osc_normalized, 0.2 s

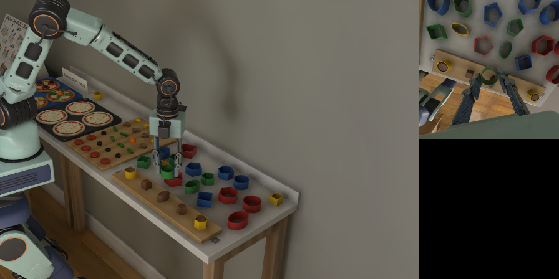R 386 -299 100, 2 0 -100, 70 -72 1, 42. Base. Camera -334 -1490 968, 52 71 -48, 82 -57 5

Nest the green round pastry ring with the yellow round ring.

[-0.112, 0.246, -0.007, 0.000, 0.018, -0.085, 0.47, 0.000, 0.000, 0.000]
